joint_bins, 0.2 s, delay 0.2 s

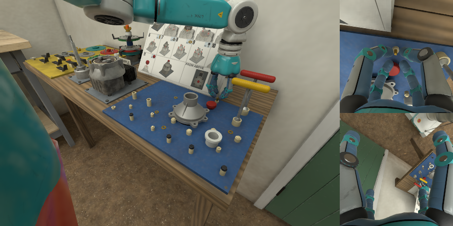R joints 121 70 -78 96 127 -109 -32, 383 -249 1301, 0 0 -100, 0 100 0, 126, tips 0 -73 123, 72 0 123, 0 72 123, -72 0 123. L joints 58 40 -58 70 -111 84 10, 544 267 844, 0 0 -100, 89 -46 0, 19, tips 0 16 123, 16 0 123, 0 -16 124, -16 0 123. Torso joints 483. Base. Head 47 37. Camera 135 64 1090, 54 58 -61, 73 -68 0

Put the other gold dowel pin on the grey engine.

128 128 128 128 128 128 128 255 128 128 128 128 128 128 128 128 128 128 128 128 128 128 128 127 128 127 128 39 128 128 128 128 128 128 128 128 128 128 128 128 128 128 128 128 128 128
